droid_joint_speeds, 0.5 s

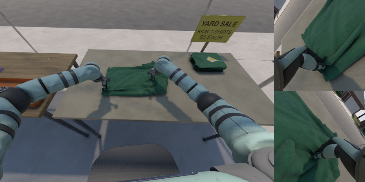R joints 51 29 -35 70 57 -84 57, 615 -182 25, -15 0 -99, 99 3 -15, 0, tips 13 34 106, 18 44 106, 3 39 106. L joints 67 44 -71 81 80 -75 73, 556 161 24, -30 2 -95, -95 7 30, 0, tips 12 -31 106, 18 -41 105, 3 -40 106. Torso joints 260. Base. Head -6 49. Camera 126 -8 577, 57 -6 -82, -10 -100 1

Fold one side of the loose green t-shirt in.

[0.06, -0.02, 0.01, -0.10, 0.01, 0.03, -0.06, 1.00, 0.000, 0.000, 0.000, 0.000, 0.000, 0.000, 0.000, 0.000, 0.000, 0.04, -0.05, 0.01, -0.13, 0.13, -0.04, -0.10, 1.00, 0.000, 0.000, 0.000, 0.000, 0.000, 0.000, 0.000, 0.000, 0.000, 0.000, 0.000, 0.000, 0.000, 0.00, 0.00]
